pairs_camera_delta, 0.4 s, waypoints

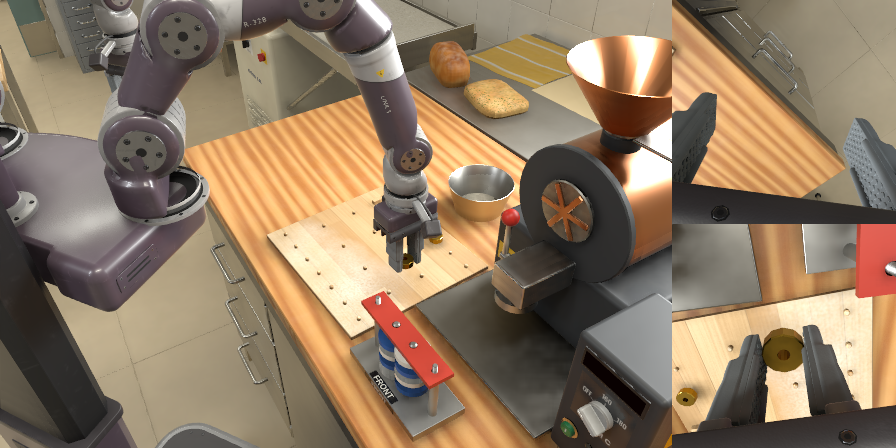R 118 59 1014, 6 77 63, -86 37 -36, 29. L -381 -234 1171, 6 78 63, -89 -24 38, 94. Base. Camera 847, -7 -77 -63

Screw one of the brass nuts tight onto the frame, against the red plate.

R: position x=-46 y=+18 z=-69 rotation rx=-2.4 ry=-25.5 rz=-20.7 grip=-29 | L: position x=+0 y=+0 z=+0 rotation rx=+0.1 ry=+0.1 rz=-0.1 | base forward=+0 left=+0 turn_left=+0.0
